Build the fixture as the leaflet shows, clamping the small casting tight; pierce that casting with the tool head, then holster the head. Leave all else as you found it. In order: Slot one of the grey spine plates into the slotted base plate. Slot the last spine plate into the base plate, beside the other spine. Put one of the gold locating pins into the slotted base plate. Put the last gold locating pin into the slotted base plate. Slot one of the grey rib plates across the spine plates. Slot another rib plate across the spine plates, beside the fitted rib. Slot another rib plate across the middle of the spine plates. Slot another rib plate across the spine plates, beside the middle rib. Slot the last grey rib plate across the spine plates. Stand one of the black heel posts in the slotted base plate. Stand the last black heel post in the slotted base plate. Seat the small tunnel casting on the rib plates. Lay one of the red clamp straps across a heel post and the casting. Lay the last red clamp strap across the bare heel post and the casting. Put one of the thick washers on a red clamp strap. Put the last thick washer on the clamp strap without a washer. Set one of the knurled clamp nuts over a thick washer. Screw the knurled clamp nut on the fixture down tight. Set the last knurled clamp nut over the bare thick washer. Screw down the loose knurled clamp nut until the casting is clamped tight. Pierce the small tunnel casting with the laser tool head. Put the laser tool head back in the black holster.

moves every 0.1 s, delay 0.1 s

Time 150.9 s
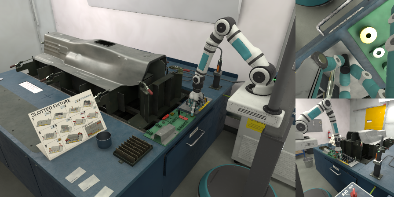C529 R588732624498600501421498562013t500486646i600468640m510512647r492512646l411471645e614573601

Rt500498499i501500499m501502499r498502499l498499499
Rt500494500i505498496m503504500r496505500l491497495
Rt500494500i507498494m503505500l487496493
Rt500496501i509497493m502503501r498503501l483494490
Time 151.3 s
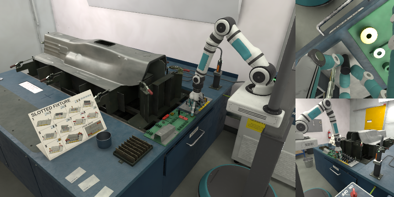C529 R589732624498600501421498562020t500482646i602467638m511515646r489515645l406470642e614573601

Ri509497493l486495491
Rl490497492
Ri503499497
Rm499500500l496499496
Ri503499497l496499496
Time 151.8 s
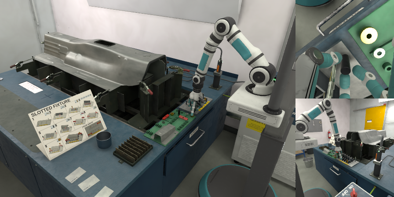C529 R589732624498600501421498562025t500479647i610464632m512517647r488517646l391465632e614573601

R501498500
R501495499
R501490499
R501483500
R499478500500501500500
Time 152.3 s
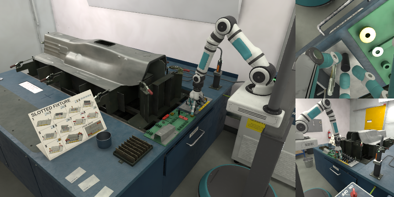C529 R589729623498600501421498562025t500479647i611464631m512517647r488517646l390465632e615571600

R495477498500504500500
R488479494500509500500
R474483488500518500500
R462487483499526499500
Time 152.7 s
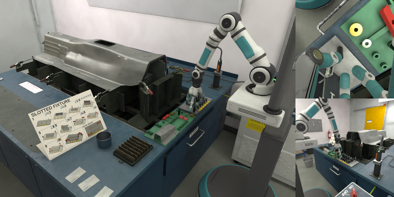C529 R582719621498600501431498573025t500479647i611464631m512517647r488517646l390465632e618565592

R456488480499531499500
R455488480499532500500
R460489482499529500500
R466491485499524500500
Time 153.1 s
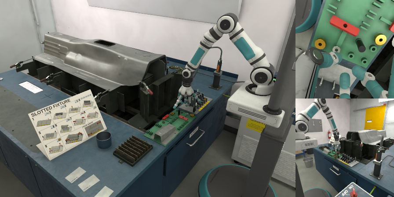C529 R565715613500600501465499594025t500479647i611464631m512517647r488517646l390465632e612565586

R476493490499517501500
R486495494500511501500
hold
R500499499
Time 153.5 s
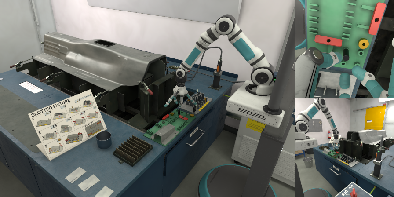C529 R556713609500600500488500599025t500479647i611464631m512517647r488517646l390465632e609567582

R501499500499500500500
R501499500
hold
hold
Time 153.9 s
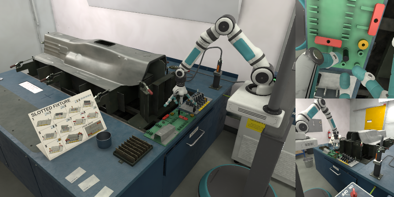C529 R556713609500600500488500599025t500479647i611464631m512517647r488517646l390465632e609567583

R503504502
R504509505
R505516510
R506521513501501501500
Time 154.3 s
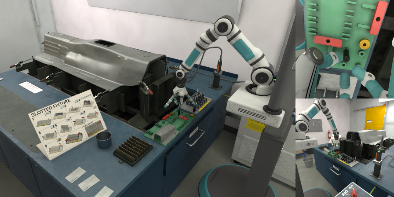C529 R557716610501600499488501599025t500479647i611464631m512517647r488517646l390465632e608568584

R506525511
R504524507
R503519503
R502513501
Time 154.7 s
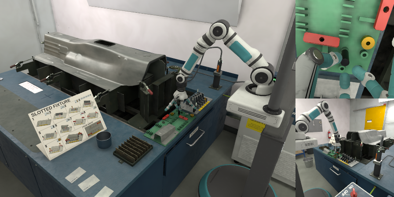C529 R558727615500600500489500599025t500479647i611464631m512517647r488517646l390465632e603576589

R501509500
R501507500
R501504500
hold
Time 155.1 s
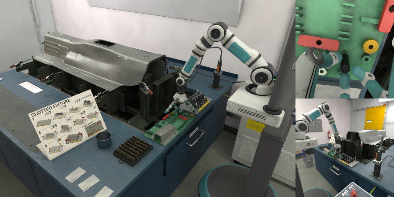C529 R558731615500600500489500599025t500479647i611464631m512517647r488517646l390465632e601579590

hold
Rt500502500i502499498m499498500r501499500
Rt500505500m497495500r502496500
Rt500505500
Rt500505500m497495500r503496500
